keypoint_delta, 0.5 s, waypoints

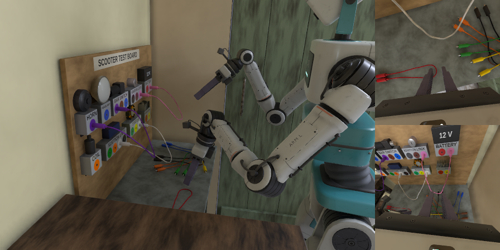R 55 275 1185, -74 67 -6, 16 25 95, 26. L 22 535 928, -30 95 9, 28 0 96, 29. Base. Camera 1320, 1 33 95, 100 -3 0

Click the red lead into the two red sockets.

R500500500 L500506497 B500500500
